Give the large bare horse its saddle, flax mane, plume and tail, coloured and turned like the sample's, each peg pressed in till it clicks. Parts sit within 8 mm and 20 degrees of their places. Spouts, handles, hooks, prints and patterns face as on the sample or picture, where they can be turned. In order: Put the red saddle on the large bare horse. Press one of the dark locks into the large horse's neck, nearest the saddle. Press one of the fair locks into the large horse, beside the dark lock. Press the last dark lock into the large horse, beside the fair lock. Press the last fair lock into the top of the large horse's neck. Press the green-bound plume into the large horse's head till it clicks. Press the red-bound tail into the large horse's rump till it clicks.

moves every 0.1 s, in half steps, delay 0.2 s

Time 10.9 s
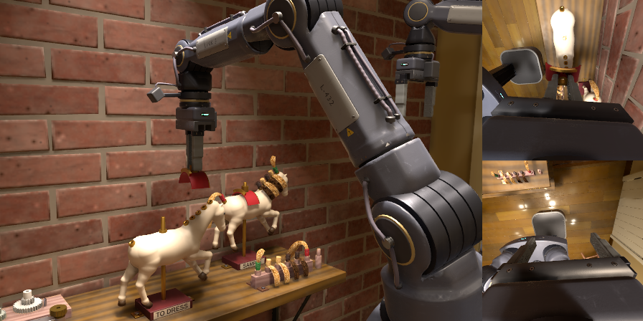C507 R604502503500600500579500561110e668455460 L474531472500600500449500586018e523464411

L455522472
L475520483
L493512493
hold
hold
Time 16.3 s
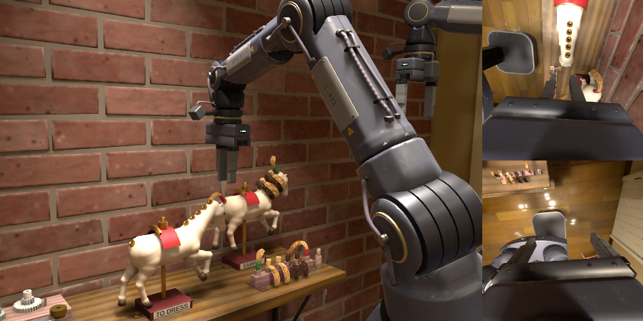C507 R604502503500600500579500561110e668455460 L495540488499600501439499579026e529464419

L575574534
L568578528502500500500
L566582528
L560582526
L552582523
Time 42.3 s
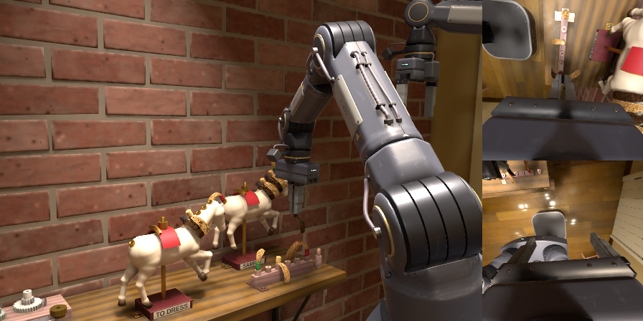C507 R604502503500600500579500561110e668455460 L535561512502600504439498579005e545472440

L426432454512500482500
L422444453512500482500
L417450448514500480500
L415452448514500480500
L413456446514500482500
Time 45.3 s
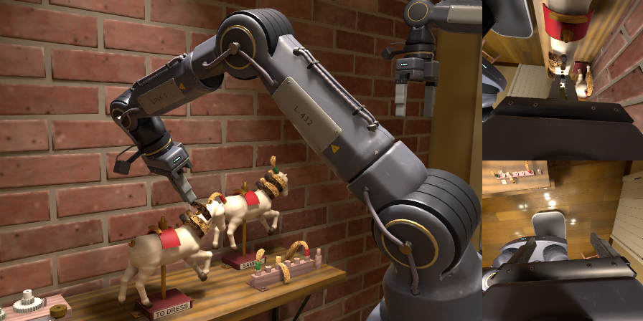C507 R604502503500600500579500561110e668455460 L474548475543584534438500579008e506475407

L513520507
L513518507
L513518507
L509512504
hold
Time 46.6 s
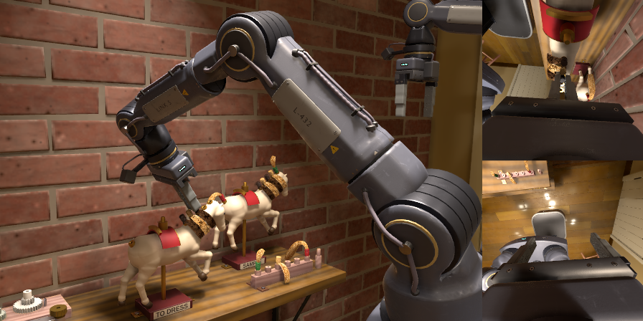C507 R604502503500600500579500561110e668455460 L476553477543584534438500579008e506475408

L500496498
hold
hold
hold
hold
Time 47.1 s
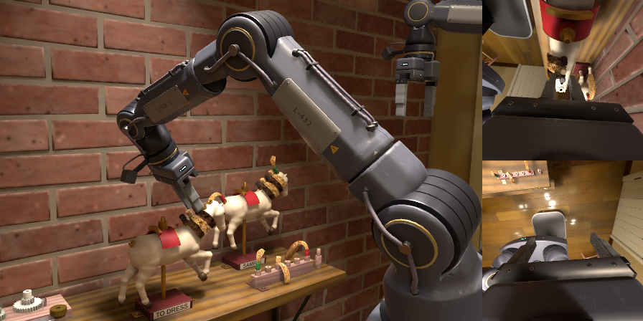C507 R604501503500600500579500561110e669455460 L477553477543584534438500579026e506475408

hold
L495486493
L490472488
L485456485
L488448487500500502500
L510450502497500505500
L538458522494500507500
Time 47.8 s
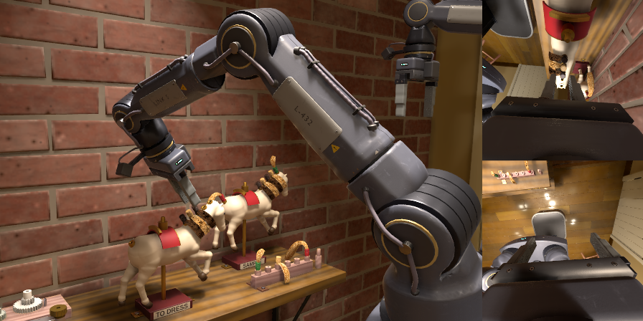C507 R604502503500600500579500561110e668455460 L474548475543584534438500579026e506474407

L565470542489500512500
L579478553486500518500
L586490556485500522500
L587500554485500522500
L586518550485500522500
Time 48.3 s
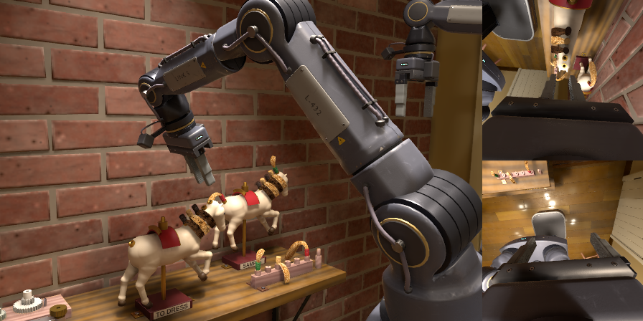C507 R604502503500600500579500561110e668455460 L484539482535589528438500579026e515468409

L583538545485500522500e539494537
L574560536485500522500
L566576526485500522500
L556584517485500522500
L552590515485500522500
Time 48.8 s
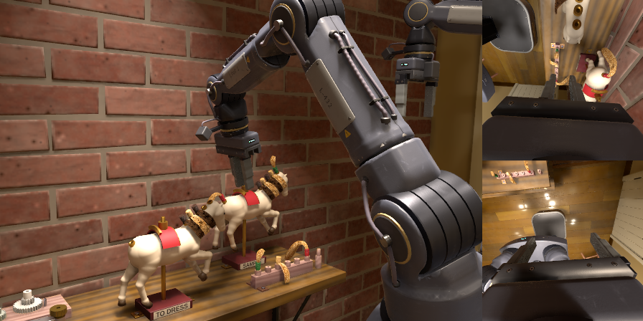C507 R604502503500600500579500561110e668455460 L504544494519597517438499579026e526465417

L546592514488500518500
L542590513489500514500
L531580508494500509500
L523568507497500505500
L512548502
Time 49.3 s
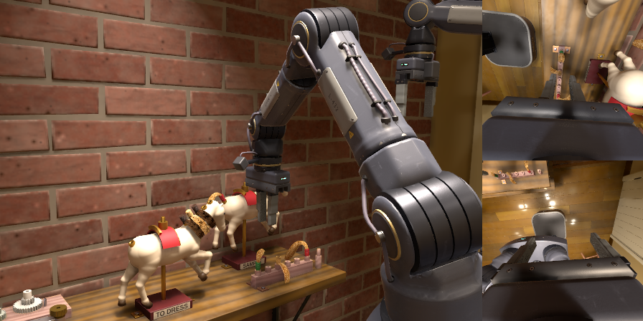C507 R604502503500600500579500561110e668455460 L518569499501600503439498579026e536469432

L508530502
L502514500
hold
hold
L500498498
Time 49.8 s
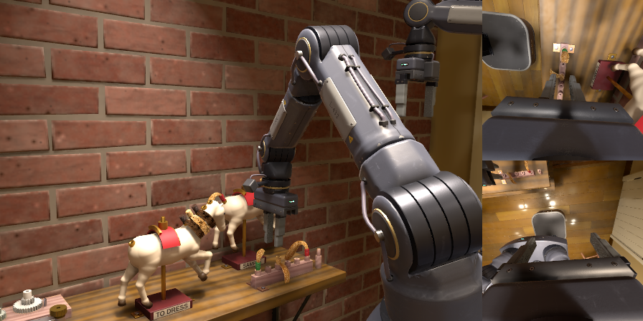C507 R604502503500600500579500561110e668455460 L522581500498600501439498579026e538474439

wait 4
L499498496
hold
hold
hold
L509510506
L518524512
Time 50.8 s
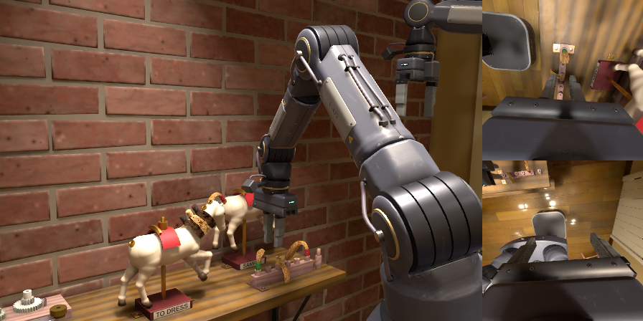C507 R604502503500600500579500561110e668455460 L521581500498600502439498579026e537474439

L522540515
L516548511
L509544506
L504530501
L500514498
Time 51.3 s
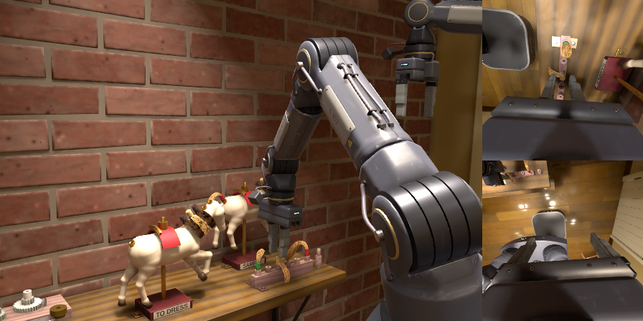C507 R604502503500600500579500561110e668455460 L525589503498600501439498579026e539478444

L500504498
hold
L500498498500500500474
hold
hold
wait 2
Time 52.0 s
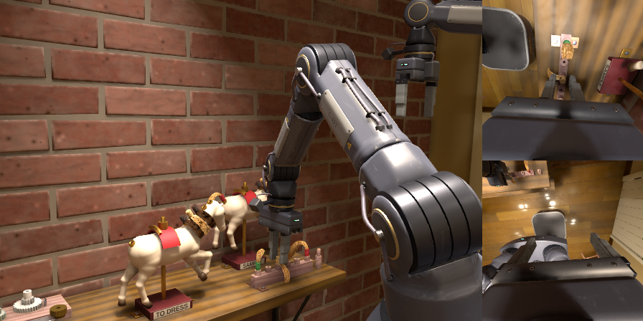C507 R604502503500600500579500561110e668455460 L525592503498600501439498579026e539480446

hold
hold
hold
L500482498
L500462500
L500432500
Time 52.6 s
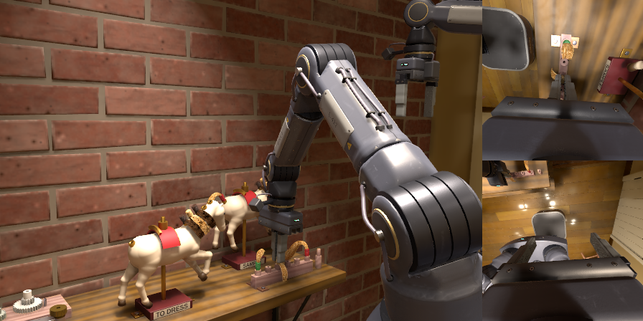C507 R604502503500600500579500561110e668455460 L525592503499600501439498579006e539480446

L498410498
L495392495500500498500
L491386492503500495500
L480386488508500489500e474462439
L469392483511500484500
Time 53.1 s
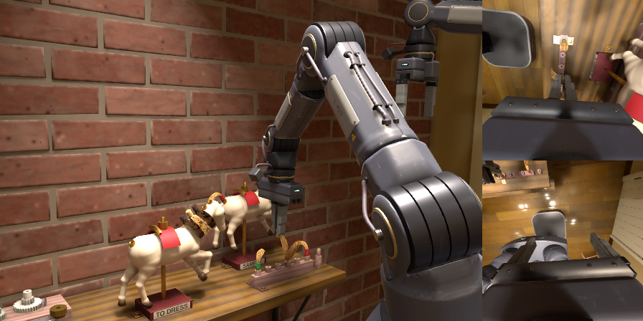C507 R604502503500600500579500561110e668455460 L525571503499600502439498579006e540472438

L452400476514500480500
L443410470515500478500
L430420463515500477500
L422428460515500477500
L415440454517500477500
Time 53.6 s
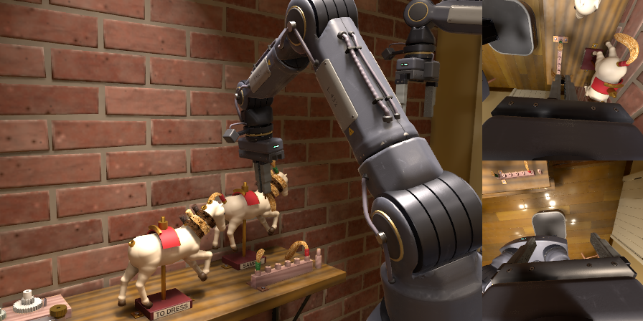C507 R604502503500600500579500561110e668455460 L514546498514598513438498579006e532464421

L414454452517500477500
L411474447517500477500
L407490444517500477500
L413512446514500480500
L419528447511500484500
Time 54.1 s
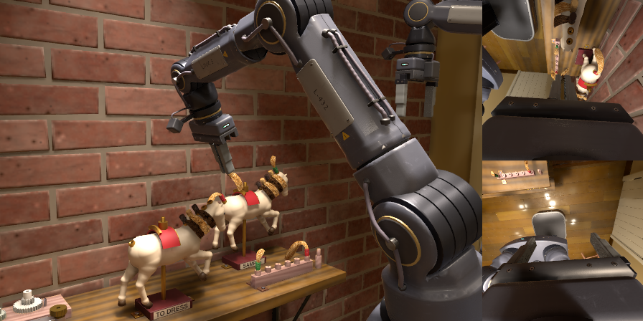C507 R604502503500600500579500561110e668455460 L492534486534590527438499579006e520465410

L444542462506500491500
L466548477503500496500
L493542494
L504532501500500500500
L507516504
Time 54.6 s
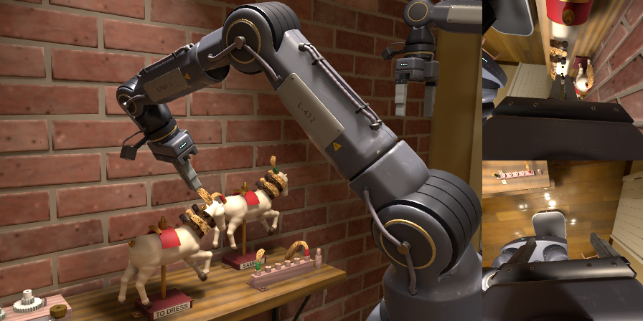C507 R604502503500600500579500561110e668455460 L476543477543584533438500579006e508473407

hold
hold
L502498498
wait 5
L504498501
hold
hold
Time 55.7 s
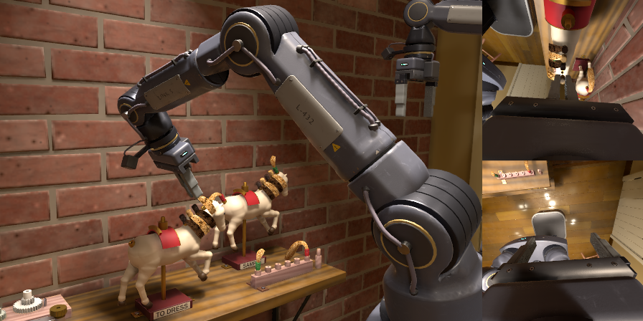C507 R604502503500600500579500561110e668455460 L477546477543584533438500579009e508474408

hold
L506508501
L512516502
L515520505
L513520507502500500500
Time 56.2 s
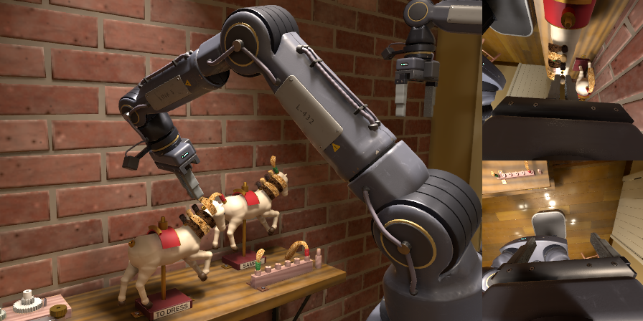C507 R604502503500600500579500561110e668455460 L478547478543584533438500579009e508474408

L513520509
L513520509
L509510506
hold
L507508504
